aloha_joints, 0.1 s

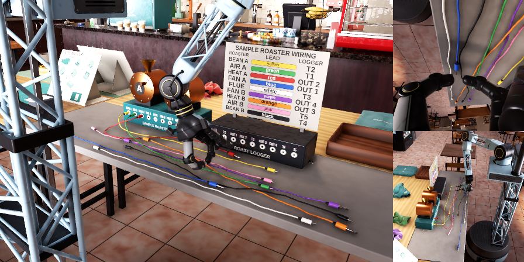R joints 41 85 16 127 34 -59 -72, 401 -213 71, 12 -40 -91, 99 10 9, 16, tips 0 -21 158, 30 125 157, 0 19 160, -30 122 159. Torso joints 818. Base. Camera -430 -820 586, 73 58 -36, 62 -78 3
[0.710, 1.475, 0.283, 2.208, 0.589, -1.029, -1.249, 0.11, 0.000, -0.021, 0.158, 0.030, 0.125, 0.157, 0.000, 0.019, 0.160, -0.030, 0.122, 0.159, 0.818, 0.000, 0.000, 0.000]

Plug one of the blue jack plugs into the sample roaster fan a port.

[0.724, 1.529, 0.253, 2.127, 0.553, -0.993, -1.278, 0.11, 0.000, -0.021, 0.158, 0.030, 0.125, 0.157, 0.000, 0.019, 0.160, -0.030, 0.126, 0.156, 0.818, 0.000, 0.000, 0.000]
